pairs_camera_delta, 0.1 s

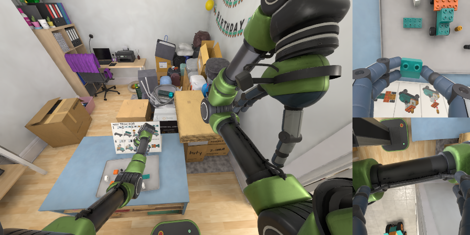R 180 24 265, 0 72 70, -8 -69 71, 126, tips 0 -75 146, 12 74 147, -12 74 147. L -256 273 905, 1 84 54, -100 4 -4, 26, tips 0 21 144, 12 -22 146, -12 -22 146. Base. Camera 1794, 0 -71 -70

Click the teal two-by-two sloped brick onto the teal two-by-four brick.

R: position x=+0 y=+0 z=+0 rotation rx=+0.1 ry=+0.1 rz=+0.0 | L: position x=-48 y=+64 z=-12 rotation rx=-0.5 ry=-2.9 rz=-2.8 grip=-15 thumb thumb_x=+0 thumb_y=-19 thumb_z=-7 index index_x=+0 index_y=+17 index_z=-6 middle middle_x=+0 middle_y=+16 middle_z=-5 | base forward=+0 left=+0 turn_left=+0.0
